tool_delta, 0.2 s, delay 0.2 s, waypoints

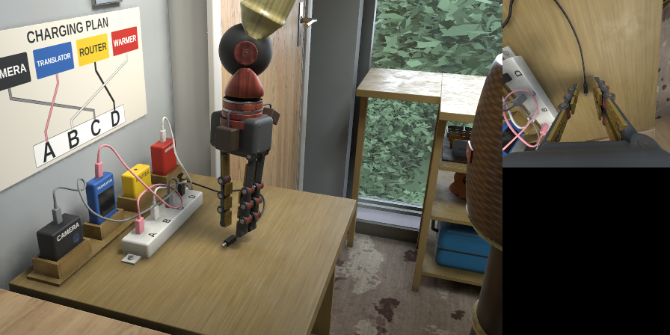R -22 414 758, -5 99 -9, 82 -1 -57, 30. Base. Camera 457, 0 39 92, 100 -1 0

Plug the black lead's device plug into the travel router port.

R501500510500500500489 B500499500
